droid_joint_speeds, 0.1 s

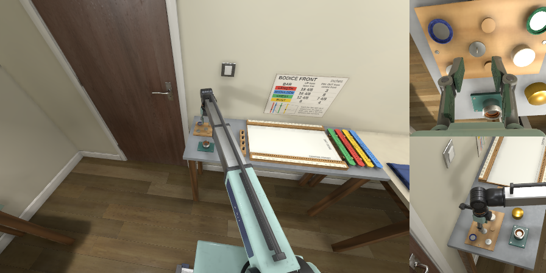R joints -19 91 211 211 0 -91 22, 884 281 73, 0 0 -100, -6 -100 0, 40. Torso joints 601. Camera 35 180 792, 70 9 -71, 13 -99 0

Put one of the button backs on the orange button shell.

[0.00, -0.03, 0.004, 0.004, 0.00, 0.01, 0.00, 0.83, 0.000]
